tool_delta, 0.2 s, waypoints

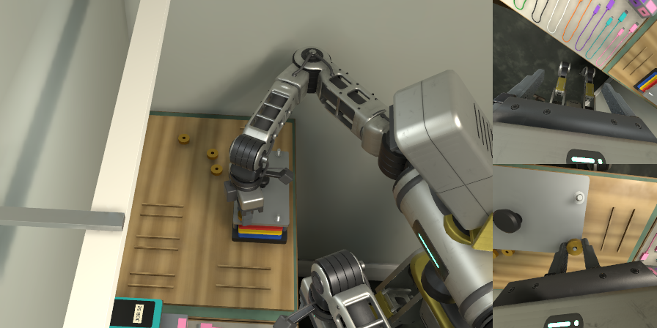R 43 1185 856, 1 100 0, 27 0 -96, 27. L 164 1028 487, 0 100 0, -31 0 95, 110. Base. Camera 2103, 3 76 65, 100 -4 0

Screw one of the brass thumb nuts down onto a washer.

R500500499500500602473 L499500500 B500500500
